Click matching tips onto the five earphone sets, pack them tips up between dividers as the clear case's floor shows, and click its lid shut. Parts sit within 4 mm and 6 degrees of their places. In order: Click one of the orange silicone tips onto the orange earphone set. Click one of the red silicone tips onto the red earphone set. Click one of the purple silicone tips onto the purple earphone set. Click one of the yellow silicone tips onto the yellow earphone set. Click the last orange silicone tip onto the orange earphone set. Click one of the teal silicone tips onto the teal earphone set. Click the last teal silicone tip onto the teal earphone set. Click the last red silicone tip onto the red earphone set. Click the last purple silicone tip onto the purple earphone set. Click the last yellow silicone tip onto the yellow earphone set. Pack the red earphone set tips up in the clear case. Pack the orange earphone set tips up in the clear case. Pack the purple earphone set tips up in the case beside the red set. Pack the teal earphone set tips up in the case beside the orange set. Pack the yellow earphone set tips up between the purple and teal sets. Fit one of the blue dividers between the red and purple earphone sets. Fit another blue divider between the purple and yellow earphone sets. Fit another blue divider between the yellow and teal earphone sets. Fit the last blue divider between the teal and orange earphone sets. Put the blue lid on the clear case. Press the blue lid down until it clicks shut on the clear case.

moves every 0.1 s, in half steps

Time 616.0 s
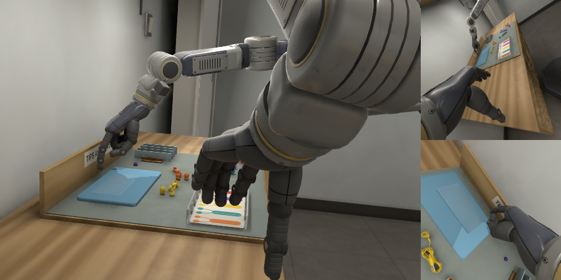C512 R456565479515599504406516471000t532578594i529610621m506540564r490538559l478537555e536497530 L514543345494598519530520407096t515512623i521394624m504394625r487393622l472396602e515469376

hold
hold
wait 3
R502482500
R503464503
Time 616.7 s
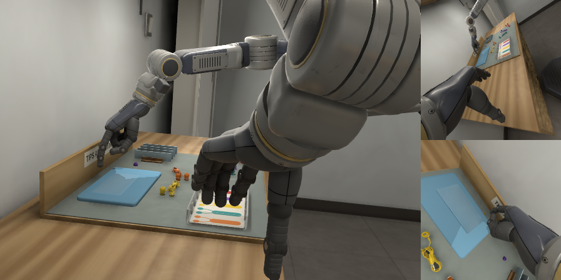C512 R456563479515599504406516471000t532578594i529610621m506540564r490538559l478537555e537496530 L514544345494598519530520407096t515512623i521394624m504394625r487393622l472396602e515469376

R506456519
R507460533
R507472533
R505484523e506490509
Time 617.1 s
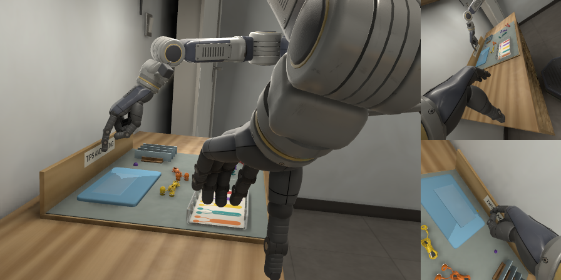C512 R457556485515599504406515471000t532578594i529610621m506540564r490538559l478537555e539493534 L514543345494598519530520407096t515512623i521394624m504394625r487393622l472396602e515469376

R505492511
hold
hold
hold
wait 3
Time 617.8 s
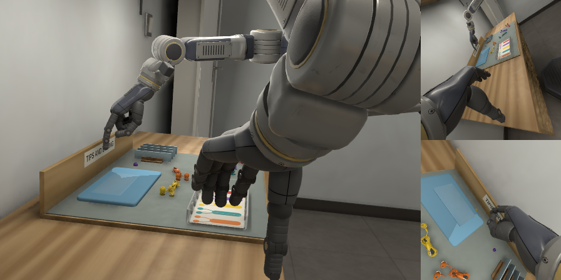C512 R458555486515599504406516471000t532578594i529610621m506540564r490538559l478537555e540492535 L514543345494598519530520407096t515512623i521394624m504394625r487393622l472396602e515469376

R503502495500510500500
R503506487500524502500
R503510477500538502500
R501514469500550502500e476480466
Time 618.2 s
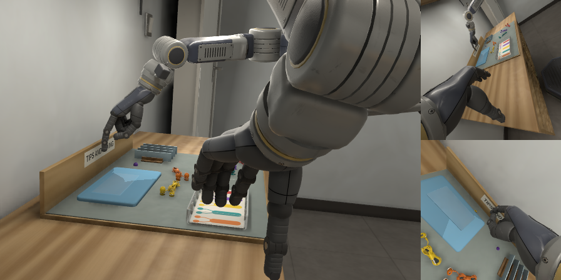C512 R458557483515599502402515487000t532578594i529610621m506540564r490538559l478537555e538491533 L514543345494598519530520407096t515512623i521394624m504394625r487393622l472396602e515469376

R502514465500558502500e472484459
R502514465500562502500e469496452
R502516465498562502500e467498446
R502518465498562500500
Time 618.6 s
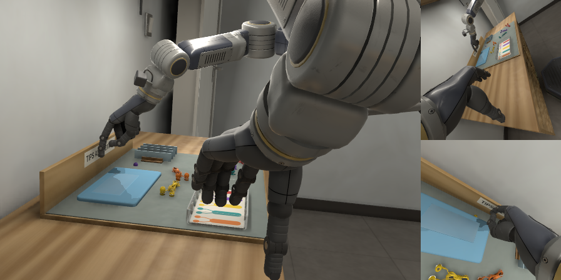C512 R458561475513599496406514532000t532578594i529610621m506540564r490538559l478537555e532488523 L514543345494598519530520407096t515512623i521394624m504394625r487393622l472396602e515469376

R502516463500560498500
R503514460500558498500
R505514458500550498500
R503512458498538498500e482512436
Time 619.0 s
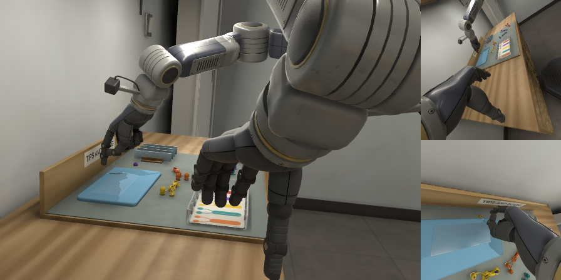C512 R458564466511599490428515568000t532578594i529610621m506540564r490538559l478537555e526491508 L514544345494598519530520407096t515512623i521394624m504394625r487393622l472396602e515469376

R503508467498526498500
R503504477500518498500
R504502489
R503498497500502500500
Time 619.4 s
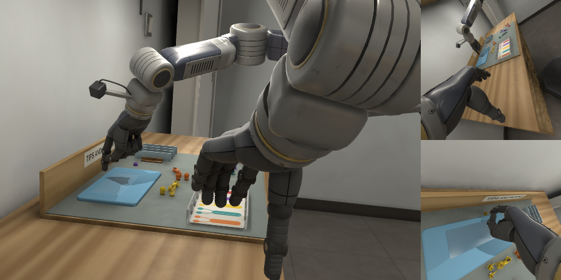C512 R458566460510599488439516577000t532578594i529610621m506540564r490538559l478537555e524493500 L514544345494598519530520407096t515512623i521394624m504394625r487393622l472396602e515469376

hold
R502498502
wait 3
R501498504
hold
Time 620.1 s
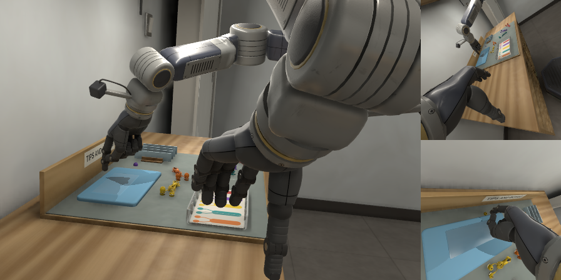C512 R458565460510599488439516577000t532578594i529610621m506540564r490538559l478537555e524493500 L514544345494598519530520407096t515512623i521394624m504394625r487393622l472396602e515469376

hold
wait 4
R500506490
R495514477
R494520475
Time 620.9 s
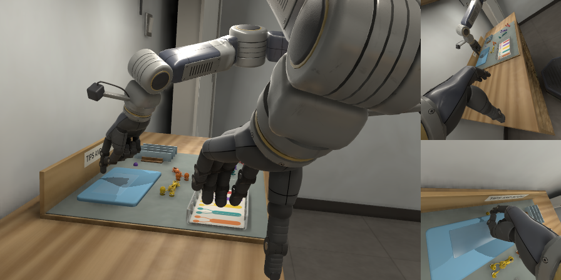C512 R457567458510599488439516577000t532578594i529610621m506540564r490538559l478537555e524494497 L514543345494598519530520407096t515512623i521394624m504394625r487393622l472396602e515469376

R497522478
R500520492
R501516506
R504508518
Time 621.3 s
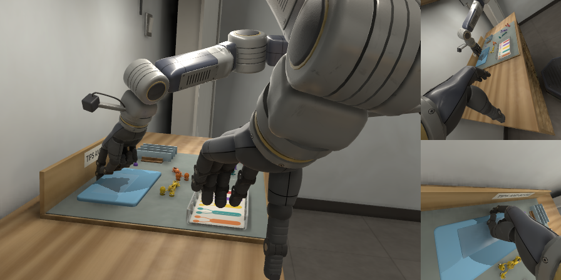C512 R456571455510599488439516577000t532578594i529610621m506540564r490538559l478537555e523497494 L514544345494598519530520407096t515512623i521394624m504394625r487393622l472396602e515469376

R505502523
R504498526
R505496523e502492516
R504492520
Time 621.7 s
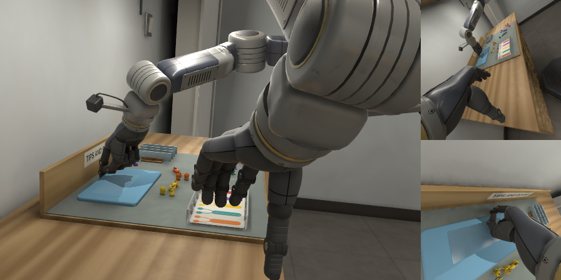C512 R457572460510599488439516577000t532578594i529610621m506540564r490538559l478537555e524496498 L514544345494598519530520407096t515512623i521394624m504394625r487393622l472396602e515469376

R505486515
R508476519
R512470526
R514476526
